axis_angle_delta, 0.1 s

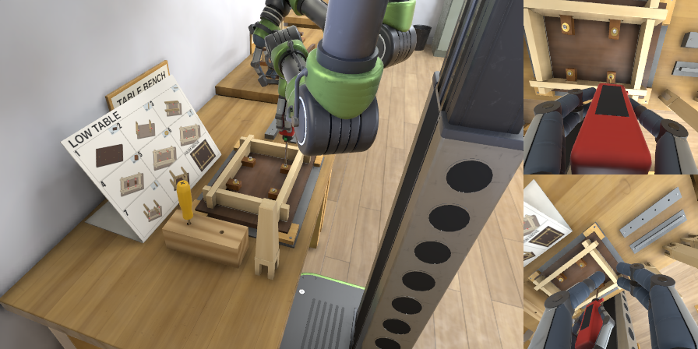R 364 -320 1031, 0 0 -100, -50 -87 0, 16, tips 0 -17 146, 12 17 147, -12 16 147. L 256 -184 954, 0 2 -100, -1 -100 -2, 36, tips 0 26 144, 12 -27 146, -12 -27 146. Base. Camera 56 622 1413, 26 -75 -61, -95 -33 0

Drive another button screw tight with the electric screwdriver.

right position: 0.0 0.0 0.0; gripper: 1.6; thumb: 0.0 0.0 0.0; index: 0.0 0.0 0.0; middle: 0.0 0.0 0.0
left position: -0.1 0.1 -0.3; rotation: 0.12 0.15 -0.98 0.3; gripper: 2.1; thumb: 0.0 -2.3 -0.8; index: 0.0 2.0 -0.7; middle: 0.0 2.0 -0.7
base: 0.0 0.0 0.0
